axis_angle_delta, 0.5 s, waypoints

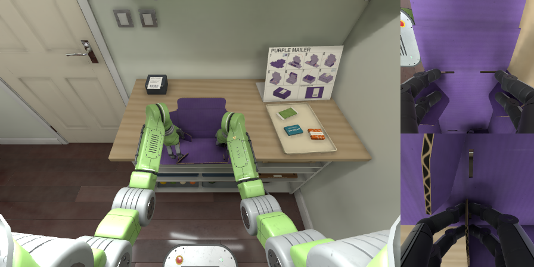R 606 -117 24, 32 1 -95, -4 100 0, 0, tips 18 -6 147, 18 7 146, -18 8 146, -18 -6 145. L 564 104 43, 8 -21 -98, 100 3 8, 78, tips 19 47 147, 18 -46 147, -18 -48 145, -18 52 146. Base. Head 0 53. Camera 103 1 758, 60 0 -80, 0 -100 0

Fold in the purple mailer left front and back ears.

right position: -0.2 0.0 -1.4; rotation: 0.23 0.96 0.17 1.7; thumb: 0.0 1.0 -0.4; index: 0.0 -1.3 -0.6; middle: 0.0 -1.4 -0.6; ring: 0.0 1.0 -0.5
left position: 0.1 -2.2 -0.2; rotation: 0.85 0.19 -0.49 0.2; gripper: 9.6; thumb: 0.0 1.0 0.0; index: 0.0 -1.1 0.0; middle: 0.0 -1.7 0.1; ring: 0.0 1.5 -0.2
base: 0.0 0.0 0.0
